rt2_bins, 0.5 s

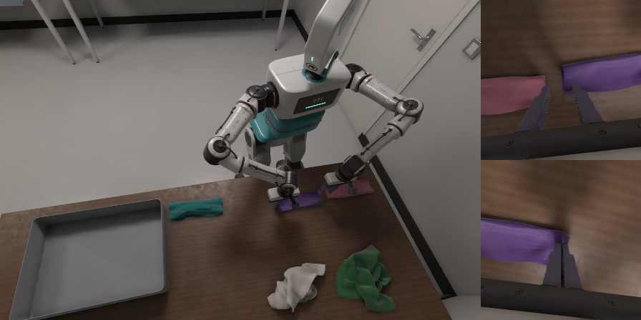R 413 -246 825, 1 0 -100, -13 -99 0, 2. L 443 -8 862, -1 -7 -100, -13 -99 7, 43. Base. Camera 688 -613 1888, -46 24 -86, 37 93 6

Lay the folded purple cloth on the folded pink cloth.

0 128 125 128 128 128 128 216 130 109 108 134 127 123 163 128 128 128
